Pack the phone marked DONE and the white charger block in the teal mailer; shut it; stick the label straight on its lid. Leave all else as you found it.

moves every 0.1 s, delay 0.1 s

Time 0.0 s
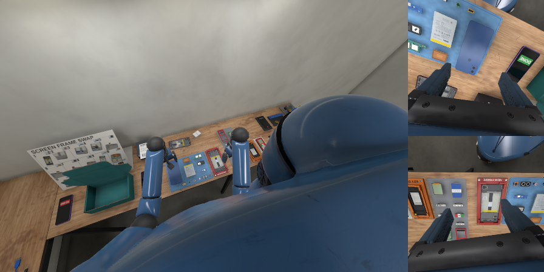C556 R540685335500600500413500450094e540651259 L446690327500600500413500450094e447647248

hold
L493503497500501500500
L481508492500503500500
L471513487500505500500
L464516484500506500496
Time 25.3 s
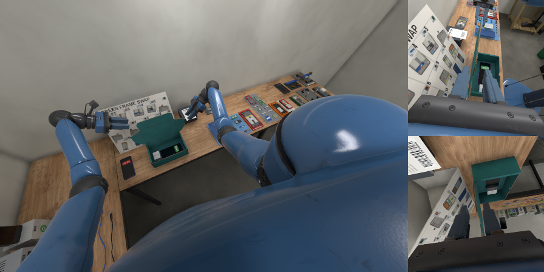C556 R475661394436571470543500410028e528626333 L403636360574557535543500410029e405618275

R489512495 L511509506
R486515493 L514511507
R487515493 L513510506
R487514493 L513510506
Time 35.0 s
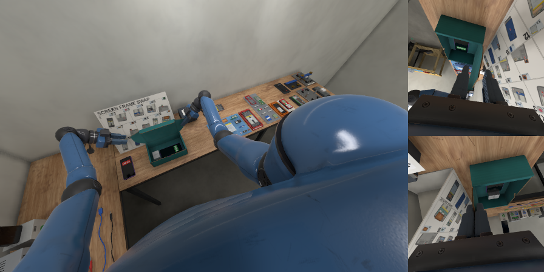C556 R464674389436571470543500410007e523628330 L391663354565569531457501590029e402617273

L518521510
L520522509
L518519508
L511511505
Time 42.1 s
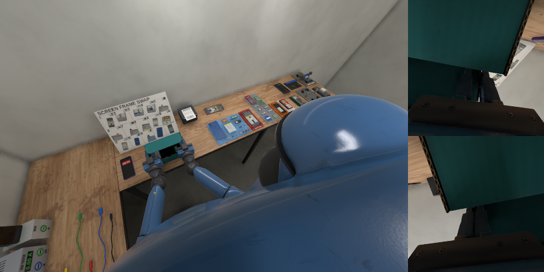C556 R463683368462515591407496462007e545652267 L417682346453514587412504453019e447652216

R500500500501500500500 L520493467499502501500
L520491468496504502503
L519490476492508504500
L517490486490511506500
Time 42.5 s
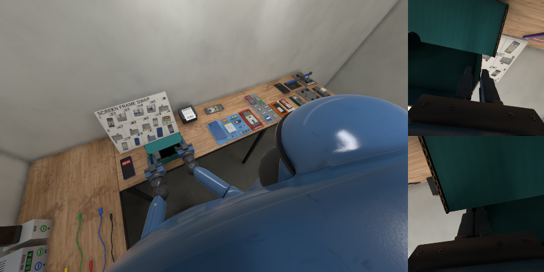C556 R462683368462514591408496462007e545652267 L425679332457518589410500456019e446651201

L515489490489513506500
L514489491488513506507
L513488492489513506500
L511488493489513506504
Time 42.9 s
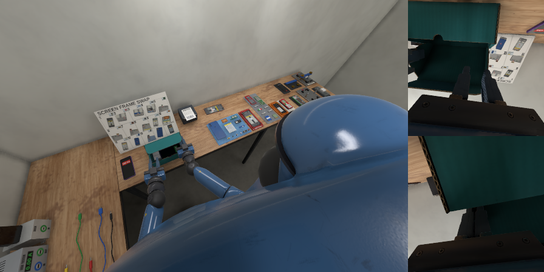C556 R462683368462514591408496462007e545652267 L432674327472530591404486475026e446649193

L509486494489512506500
L508485496488513506506
L506483499488514506500
L504481501488514506505
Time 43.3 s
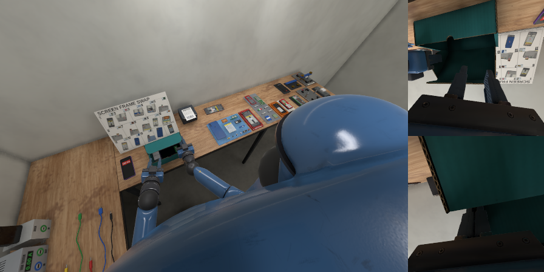C556 R462683368462514591408496462007e545652267 L435668325486544589403475497035e448649194

L504482503488513506500
L505483506488513506504
L506486510488513506500
L507489512488513506500
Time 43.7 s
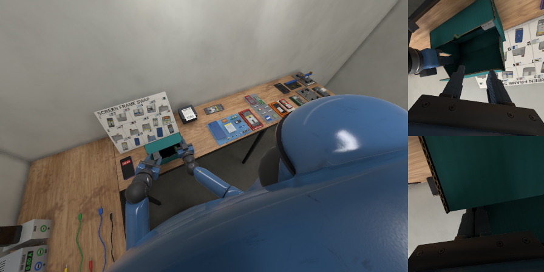C556 R462683368462514591408496462007e545652267 L437660327499558581408468522044e448651206

R500500500 L508493515488513506500
L509495518488513506505
L509496519488513506500
L509496519488513506500
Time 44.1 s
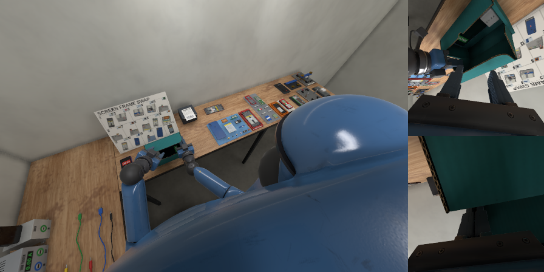C556 R462683368462514591408496462007e545652267 L441657334508572569418466545049e446652226

L510496519488513506500
L510496519488513506504
L509496519488513506500
L509495519488512506500
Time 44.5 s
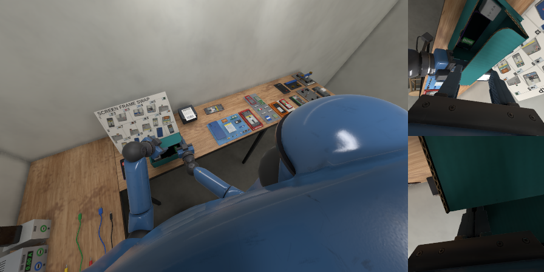C556 R462683368462514591408496462007e545652267 L445656342512584553432469566053e444647246

L509495518488512506500
L509495518488513506504
L510497519488513505500
L512499519490511505500
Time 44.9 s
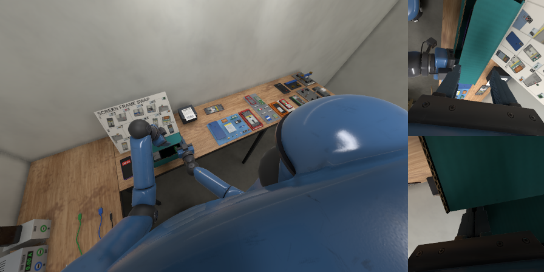C556 R463683368462514591408496462007e545652267 L449654350513593533449477583057e445639264

L515506516493507503500
L518515512497503501500
L512520506
R500500500500501500512 L505520502
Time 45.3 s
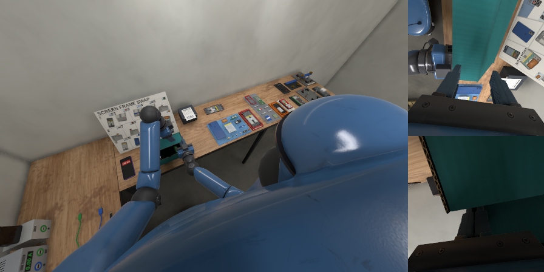C556 R462683368462514591408496462007e545652267 L456658356512596524458483589057e448635270

L500513500
R500500500500500500500
L500502500
L500501500
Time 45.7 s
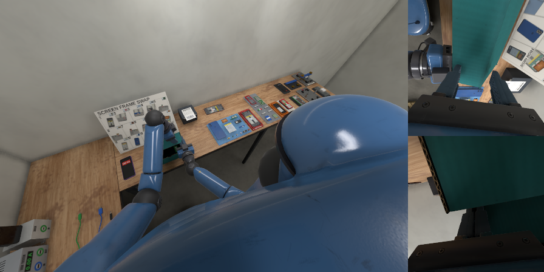C556 R463683368462514592407496462017e545652267 L457662357512596524458483589057e448636269

hold
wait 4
R499499500
hold
hold
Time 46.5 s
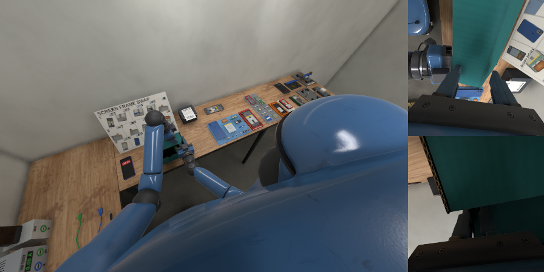C556 R463683368462514592407496462019e545652267 L457663357512596524458483589057e448636268

hold
R505498486
R511495472
R516494466497499499500
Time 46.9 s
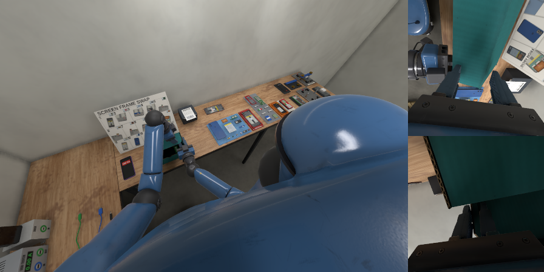C556 R465682362462514591407496462019e550651264 L457663357512596524458483589057e448636268

R517494470494499499497
R514496482490498497500
R510497494486497496495
R508496500485496496500
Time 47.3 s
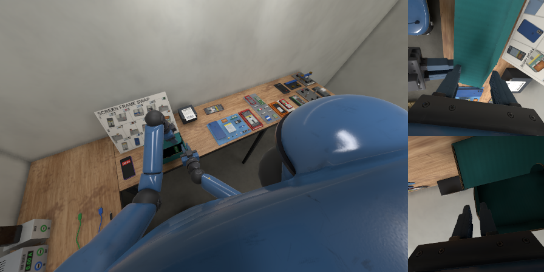C556 R471679354460529587408494460014e559649258 L456663357512596524458483589058e448636269

R508497500484496496500
R508497500484495496500
R508496500483495496496
R508497506483494496500
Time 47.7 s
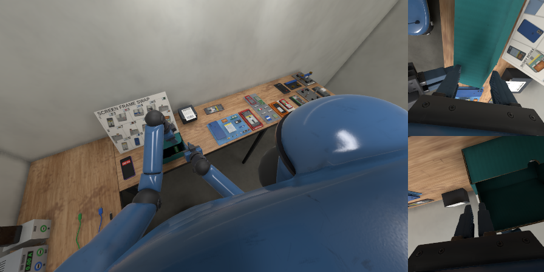C556 R475678354457551574411489457009e557649254 L457663357512596524458483589057e448636269

R506497514484492497500
R503498525484490499500
R501498535485489501491
R499499540486488502500
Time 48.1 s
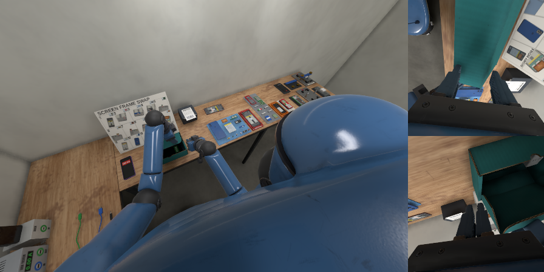C556 R477677364449567554417479448000e544652264 L457663357512596524458483589058e448636269

R496501542486488503500
R491503540486489502500
R486505535486489501500
R481507528485490499500
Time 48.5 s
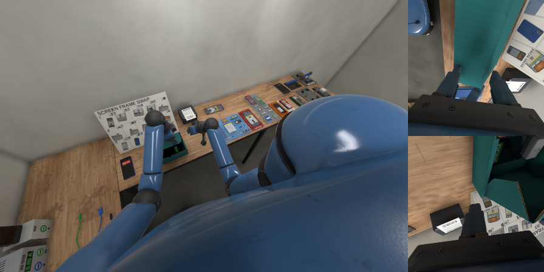C556 R473678381439574528428464440000e534650290 L457663357512596524458483589058e448636268

R476509523484491498500
R473511520485492498500
R471512517485492498500
R473516510489494498500
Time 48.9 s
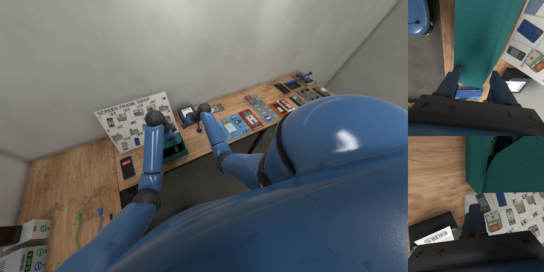C556 R462683391439579502435452441000e524639314 L457663357512596524458483589057e448636268

R475521502493496498500
R477525495
R480524493
R487519491 L501506499
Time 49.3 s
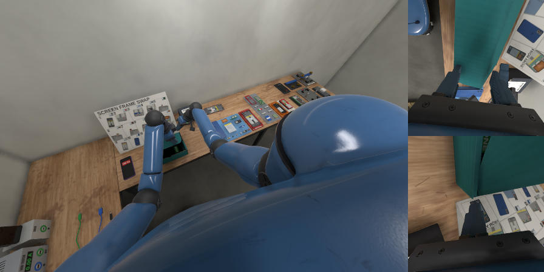C556 R451693390441580494437449442000e518633321 L457663357512596524458483589057e448636268

R494510492 L501515498
R499505494 L501521497
L500521499
R500500499 L499519501
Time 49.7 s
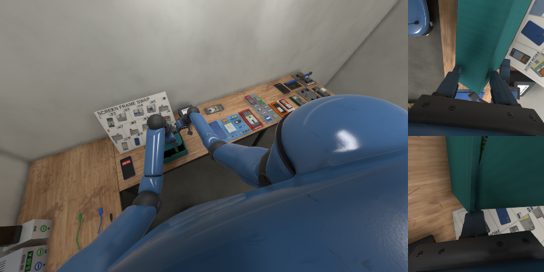C556 R450696388441580495436449442000e518634320 L457670356512596524458483589058e448638266

L499518503
L498516504
L498513504
L498510503
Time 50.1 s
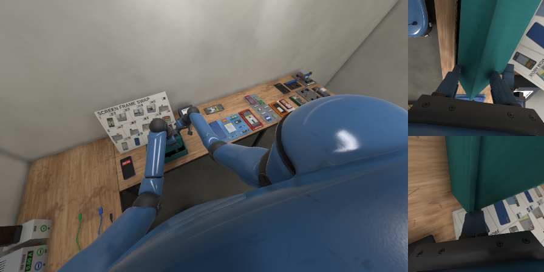C556 R449696388440580495436449442000e518635320 L456676357512596524458483589058e448638266

L498510502
L499510501
L500509499
L501508497
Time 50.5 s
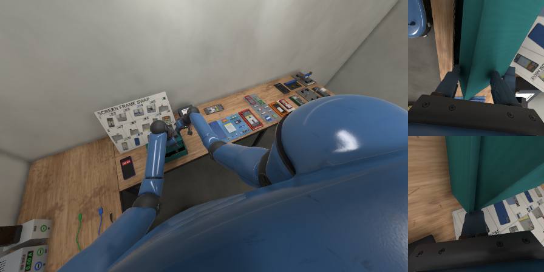C556 R450696388441580495436449442000e518635320 L456679357512596525458482589059e448639265

L502508496
L502508496
L502508496
L502508496
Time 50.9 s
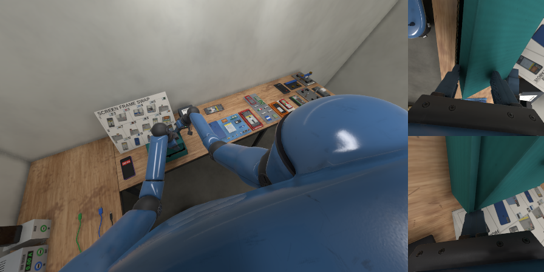C556 R450696388441580495436449442000e518635320 L457682356511596525458482589060e448640263

L502507496499500500508
L502509495498500499500
L503511494496500498516
L504511493495500498500
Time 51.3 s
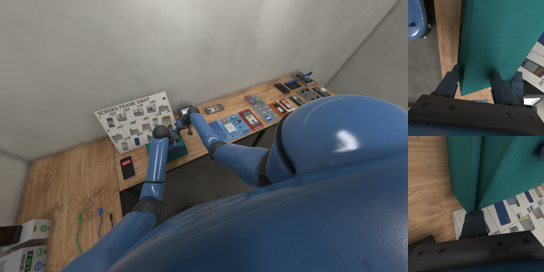C556 R450696388441580495436449442000e518635319 L458685354512596523458484589061e448641261

L504510493495500498500
L502508496495500497500
L501508497495500497500
L501508498495500498500
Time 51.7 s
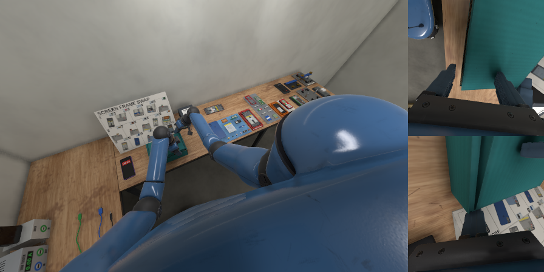C556 R450696388441580495436449442000e518635319 L459689352515597517457491590077e448640262

L501508498496500498500
L501506499
L501506499
L501505499
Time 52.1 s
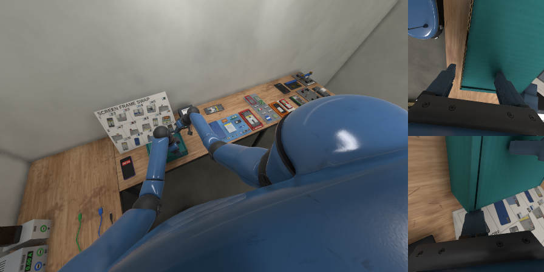C556 R450696388441580495436449442000e518635319 L459691352516598515457494590076e448639264

hold
hold
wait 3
R501501501
hold
